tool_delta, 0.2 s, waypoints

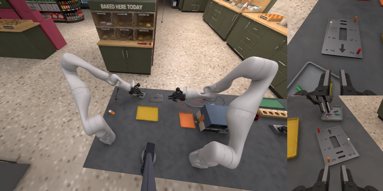R 261 732 562, -77 57 29, 36 0 93, 17. L -23 766 627, 77 64 1, 7 -7 -99, 14. Camera 820, 0 78 62, 100 0 0

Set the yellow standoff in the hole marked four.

R499501500 L488492494495505514500
